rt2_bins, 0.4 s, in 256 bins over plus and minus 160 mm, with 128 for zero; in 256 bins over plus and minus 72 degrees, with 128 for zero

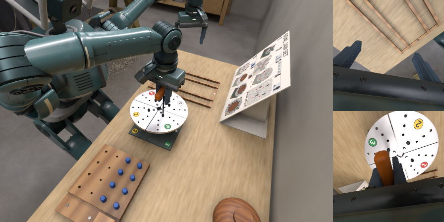R 427 -30 193, 1 1 -100, -99 13 0, 17. L 380 349 203, 0 1 -100, -84 -54 -1, 106. Base. Camera 592 -429 617, -24 62 -75, 91 40 5

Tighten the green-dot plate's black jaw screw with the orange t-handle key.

0 128 128 129 128 129 48 255 128 128 128 128 128 128 9 128 128 128
